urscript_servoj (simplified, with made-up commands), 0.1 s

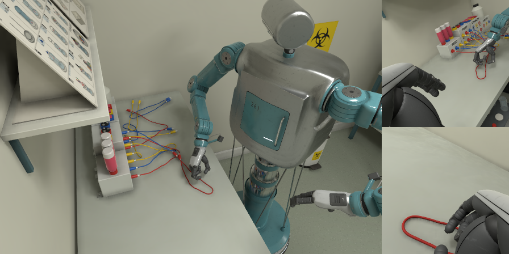R joints 6 44 -49 121 8 -46 68, 336 -109 28, -4 43 -90, 100 8 0, 12, tips 17 28 106, 17 66 108, 7 44 74. L joints 85 103 -96 122 133 -53 -48, 292 327 250, -18 -34 -92, -64 75 -15, 96, tips 15 12 123, 21 -106 124, 4 -106 125. Torso joints 374. Base. Camera 900 455 978, -51 -58 -64, -75 66 0
right: servoj([0.1013, 0.7715, -0.8564, 2.1104, 0.1396, -0.7986, 1.1948])
right: rq_move(224)
right: set_thumb([0.017, 0.028, 0.106])
right: set_index([0.017, 0.066, 0.108])
right: set_middle([0.007, 0.044, 0.074])
left: servoj([1.4880, 1.8039, -1.6672, 2.1238, 2.3261, -0.9267, -0.8337])
left: rq_move(0)
left: set_thumb([0.015, 0.012, 0.123])
left: set_index([0.021, -0.106, 0.124])
left: set_middle([0.004, -0.106, 0.125])
set_torso([0.374])
set_base([0.000, 0.000, 0.0000])

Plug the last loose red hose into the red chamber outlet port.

right: servoj([0.1060, 0.7584, -0.8606, 2.0995, 0.1361, -0.8002, 1.1914])
right: rq_move(237)
right: set_thumb([0.018, 0.033, 0.106])
right: set_index([0.018, 0.061, 0.108])
right: set_middle([0.007, 0.044, 0.073])
set_base([0.000, 0.000, -0.0001])
